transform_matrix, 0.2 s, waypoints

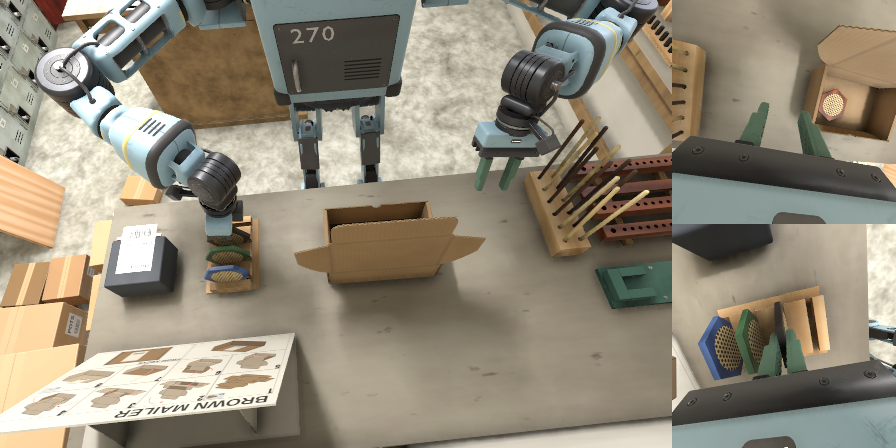R 436 -287 80, 0 -21 -98, -100 -2 0, 8. L 438 276 196, 35 -10 -93, -2 -99 10, 40. Base. Camera 838 -39 840, -47 0 -89, 8 100 -4
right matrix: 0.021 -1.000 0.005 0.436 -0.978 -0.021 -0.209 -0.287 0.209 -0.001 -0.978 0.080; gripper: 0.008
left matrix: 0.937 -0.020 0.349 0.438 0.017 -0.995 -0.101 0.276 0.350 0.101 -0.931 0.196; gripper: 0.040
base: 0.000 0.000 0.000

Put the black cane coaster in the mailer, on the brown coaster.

right matrix: 0.024 -1.000 0.009 0.435 -0.978 -0.026 -0.206 -0.285 0.206 -0.004 -0.978 0.114; gripper: 0.005
